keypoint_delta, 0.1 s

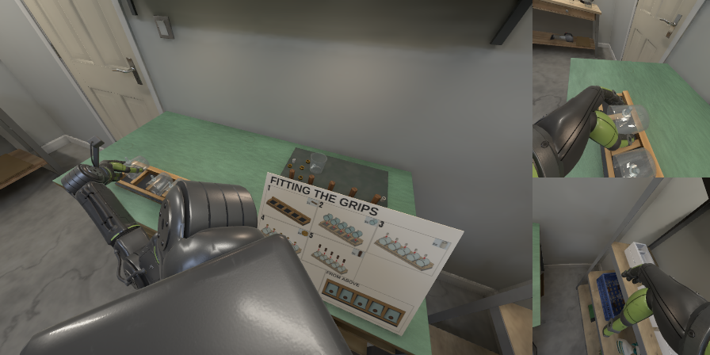R 521 109 -57, 0 100 0, 91 0 41, 96, tips 15 -12 123, 21 106 124, 4 106 125, -13 107 122, -28 104 102. L -494 498 528, 37 66 66, 91 -10 -41, 53, tips 15 -12 125, 24 -79 125, 6 -80 125, -10 -43 56, -22 -42 51. Base. Head 66 46. Camera 615, 0 72 69, 100 0 0

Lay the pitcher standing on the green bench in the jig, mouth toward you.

R500500500 L500511499486502507512499495t503464491i498519496m499518495r500500500l501500500 B500500500 E499500
